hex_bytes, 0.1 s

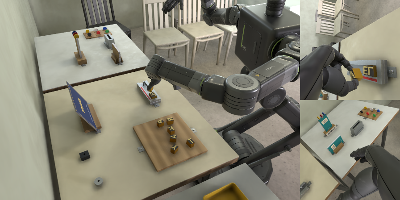R 122 405 1282, -31 66 -68, -77 25 59, 96, tips 15 -12 123, 21 106 124, 4 106 125, -13 107 122, -28 104 102. L 4 610 850, -42 88 23, -47 1 -88, 11, tips 15 -29 124, 15 -64 126, 7 -45 63, -11 -43 56, -22 -42 51. Base. Camera 694, 0 63 78, 100 0 0

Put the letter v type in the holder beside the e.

8008008008008008000008008008008008008008008008008008008008008008007EA7D38238758028D2FFF800800800800800800800800800800800800800800800800800800
